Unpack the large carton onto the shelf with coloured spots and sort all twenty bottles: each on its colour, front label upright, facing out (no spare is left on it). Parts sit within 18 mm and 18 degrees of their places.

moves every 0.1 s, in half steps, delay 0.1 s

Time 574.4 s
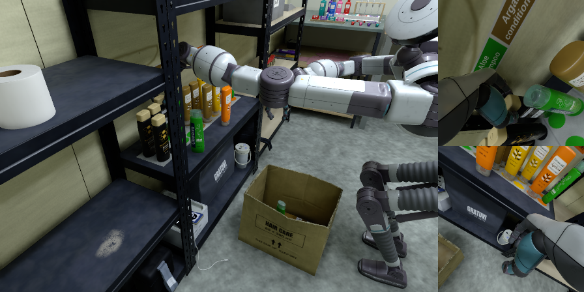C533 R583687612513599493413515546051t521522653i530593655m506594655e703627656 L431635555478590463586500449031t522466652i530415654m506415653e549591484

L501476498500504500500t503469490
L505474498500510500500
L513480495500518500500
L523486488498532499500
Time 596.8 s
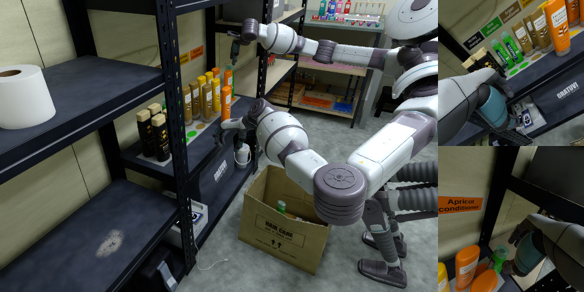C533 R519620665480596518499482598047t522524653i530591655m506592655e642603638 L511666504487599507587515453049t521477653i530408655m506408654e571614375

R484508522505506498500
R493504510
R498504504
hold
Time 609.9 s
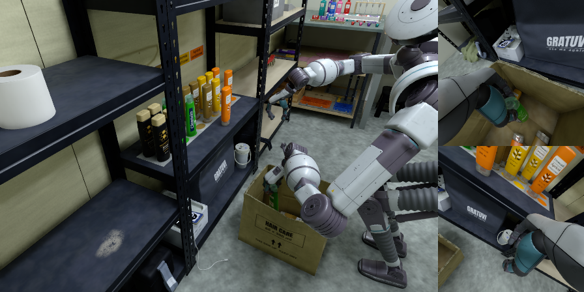C533 R583687612513599493413515546042t521527653i530589655m506589654e702625656 L570746530517596522589475539025t521463652i531419654m506418654e587676415

L431378499497522488500e441432490
L430378501497522488500e444432493
L428380502497524488500e449434498
L428382502498524490500e452434501
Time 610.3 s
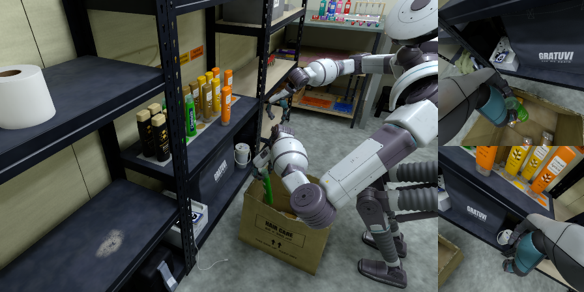C533 R583687612513599493413515546042t521527653i530589655m506589654e702625656 L557722530528595516592469525025t521463652i531419654m506418654e575663413

L425384503498522490500e453436504
L427384503499522493500e456438507
L426388501499522493500e459440509
L426388501501522494500e463440510
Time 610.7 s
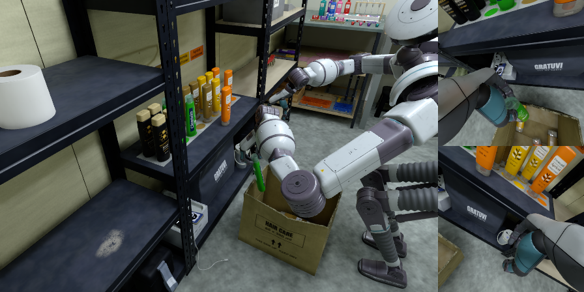C533 R583687612513599493413515546042t521527653i530589655m506589654e702625656 L542698530535593509593464510025t521463652i531419654m506418654e565650413

L426388501501520492500e466440514
L425386503501520492500e468442519
L426384501501520492500e469442522
L428386500503520493500e470442524
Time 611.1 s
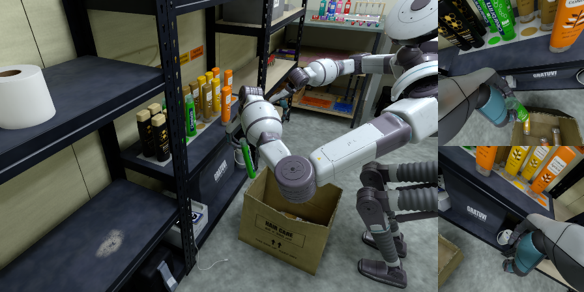C533 R583687612513599493413515546042t521527653i530589655m506589654e702625656 L526675530541591504591459496025t521463652i531419654m506418654e558638416

L428384500503520493500e471442527
L426386499502520494500e472442534
L421388501504520495500e473440538
L413396504505520498500e475440544
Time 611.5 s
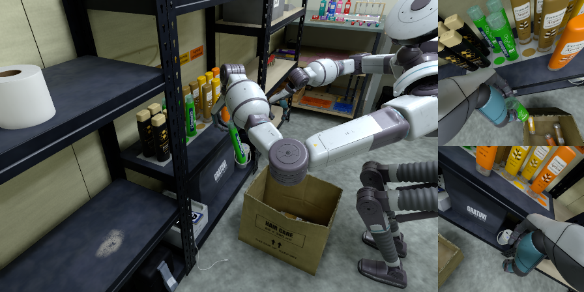C533 R583687612513599493413515546042t521527653i530589655m506589654e702625656 L511652530546589499587455482025t521463652i531419654m506418654e552626422

L404408511506518502500e477444549
L398420515508516508500e481448550
L398442519510514513500e485458546
L399460522513512516500e490468539
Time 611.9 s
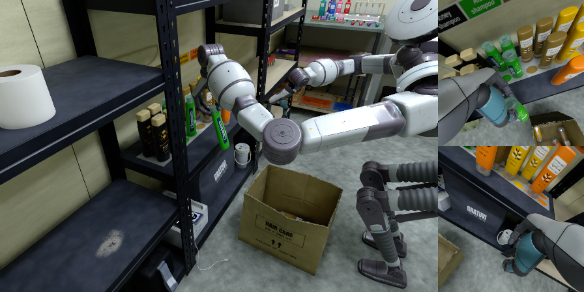C533 R583687612513599493413515546042t521527653i530589655m506589654e702625656 L491634532544590498585458469025t521463652i531419654m506418654e547614432

L395480527515510520500e494480539
L389492531518510525500e497486538
L396502529518508525500e499496532
L413510526517504522500e500504526
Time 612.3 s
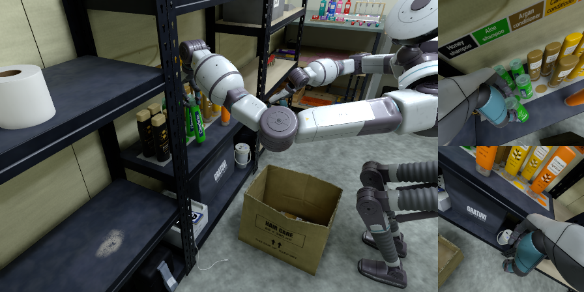C533 R583687612513599493413515546042t521527653i530589655m506589654e702625656 L468630538531595505587473458025t521463652i531419654m506418654e545608441

L439514520512502518500e500508515
L464510513508500512500
L485504504505500509500
hold
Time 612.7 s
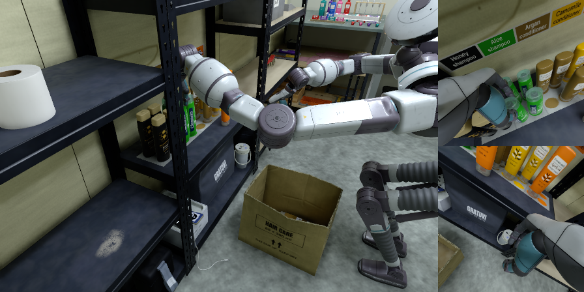C533 R583687612513599493413515546042t521527653i530589655m506589654e702625656 L456632541522597511588485455025t521463652i531419654m506418654e545609446

L500500500t504469489i498523492m500514495
hold
hold
hold
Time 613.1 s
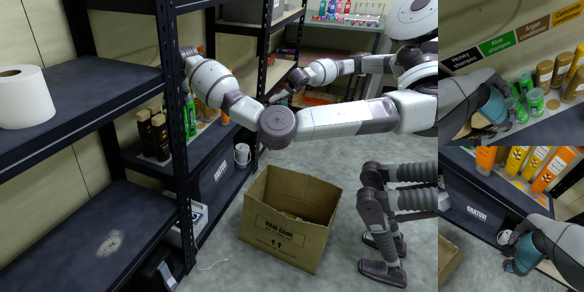C533 R583687612513599493413515546042t521527653i530589655m506589654e702625656 L456632542521597512588487454024t522463653i530419654m505419654e545609445

Lt504470489i500522492m501512495
L500504500
L502512501497500501500
L502514501t503471490i499522493
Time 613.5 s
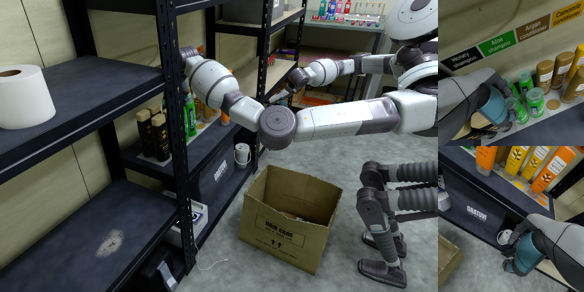C533 R583687612513599493413515546042t521527653i530589655m506589654e702625656 L456633542521597512588487454025t522464653i530419654m505419654e545610445

L502512501499500502500t502478493i499516495m501509497
Lt501492498i500506499m500503499
Lt500501500i501500500m500499500
L500500500i500499500
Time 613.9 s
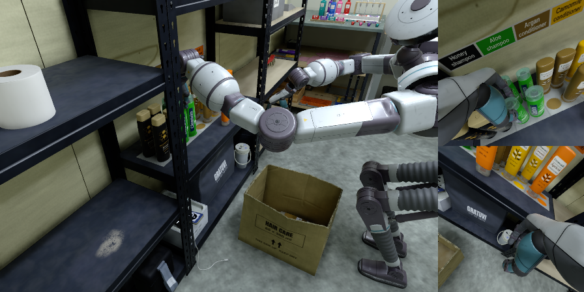C533 R583687612513599493413515546042t521527653i530589655m506589654e702625656 L456635542520597511588487455026t522465653i531418655m505418655e545611444

Lm500499500
Lt500500499i500499500m500499500
Lt500502500i500497500m500497500
Lt500503500i500496500m500496500
Lm500498500
Li500500499
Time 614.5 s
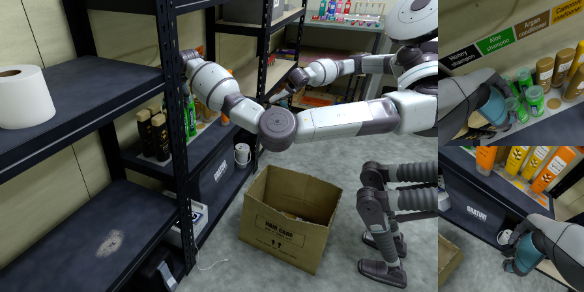C533 R583687612513599493413515546042t521527653i530589655m506589654e702625656 L456635542520597511588487455033t522468653i531414655m505415655e545611445

Lt500501500i500502500
Lt500501500i499501500
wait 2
L500480500t500504501i500497500m500497500
L500460500t500503501i500498500m500498500
L503450499t500505500i500496500m500496500
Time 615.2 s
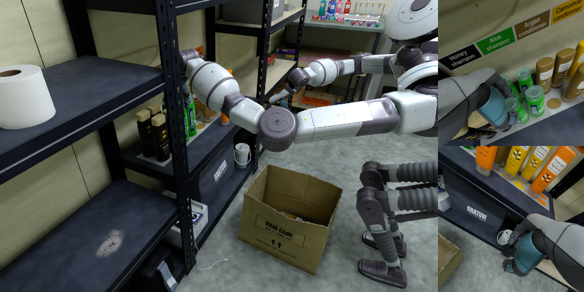C533 R583687612513599493413515546042t521527653i530589655m506589654e702625656 L456635542520597511588487455036t522470653i530414655m505414655e545611445

L508458497499498502500t500501500i500499500m500499500
L521472492498496504500t500504500i500496500m500496500
L534480486498492506500t500501500i500499500m501499500
L547486481499488506500t500504500i500496500m501496500e504508445
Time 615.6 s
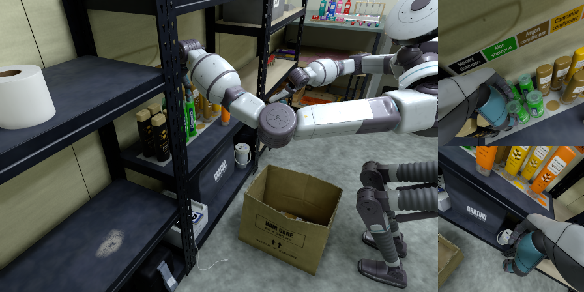C533 R583687612513599493413515546042t521527653i530589655m506589654e702625656 L458626541518598511589488456044t521474653i530410655m505410655e545608444

L556490481499486506500t500501500i500499500m500499500
L567496476499484508500t500504500i500496500m500496500
L577504477496480509500t500501500i500499500m500499500
L594518473495476511500t500504500i500496500m500496500
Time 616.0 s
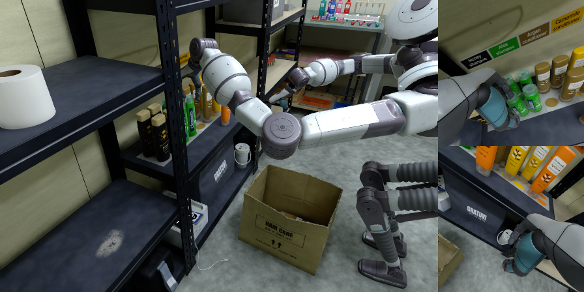C533 R583687612513599493413515546042t521527653i530589655m506589654e702625656 L469623537511599512593494465049t521477653i530407655m506407655e546611431

L610532471495472511500t500506500i500494500m500494500e519528434
L618556474496470509500t500510500i500491500m500491500e521534441
L615572480497472507500t500511500i500489500m500490500e521540457
L607592489498474504500t500512500i500489500m500489500e521548472
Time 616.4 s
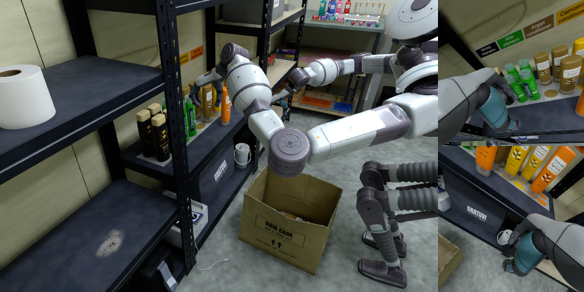C533 R583687612513599493413515546042t521527653i530589655m506589654e702625656 L490630531500599511599502484063t521483653i530400655m506400655e550617418

L596600493499476502500t500511500i500490500m500490500e520552485
L588608498502478501500e520558493
L580614502502480501500e522562499
L575618504502482501500e523564501
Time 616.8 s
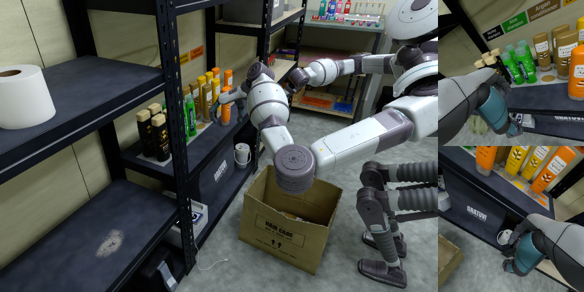C533 R583687612513599493413515546042t521527653i530589655m506589654e702625656 L511649530494599512600505501088t521496653i530388655m506388655e555628413

L570620504502482501500e526564505
L566622504502482501500e527566507
L562622503504482502500e531566509
L560624502504484502500e534568508
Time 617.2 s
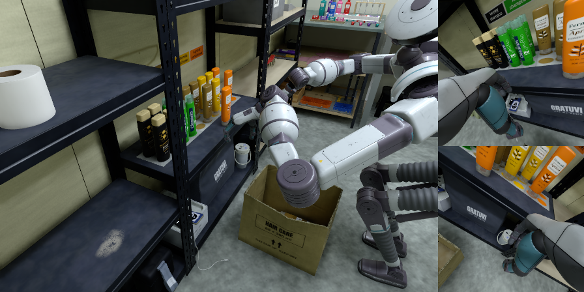C533 R583687612513599493413515546042t521527653i530589655m506589654e702625656 L525673530492599513599506515090t521498653i530387655m506387655e560641413

L558624501503484503500e537568509
L555624499501484503500e538566512
L554626497501482503500e541566511
L553626494501482503500e543564512
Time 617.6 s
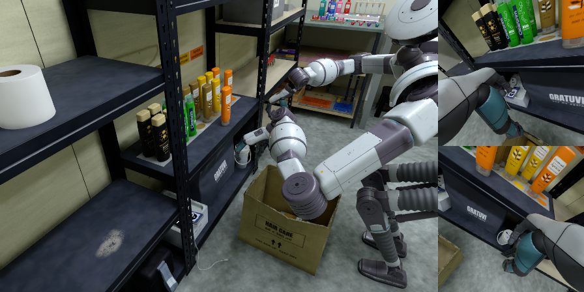C533 R583687612513599493413515546042t521527653i530589655m506589654e702625656 L537699531488598514596508527090t521498653i530387655m506387655e568655415

L550628489500482504500e547564512
L549626486500480504500e549562512
L547626481498480504500e548560514
L542614479498482506500e546552515
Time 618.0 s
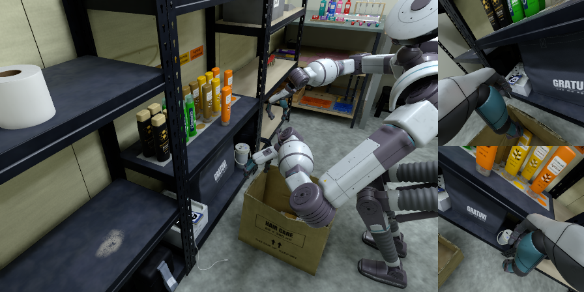C533 R583687612513599493413515546042t521527653i530589655m506589654e702625656 L548725529484598513591510539090t521498653i530387655m506387655e577668418

L534600477496482505500e541544515
L531594478496482505500e540540517
L529596478497482503500e540542519
L528600475495482502500e543542521
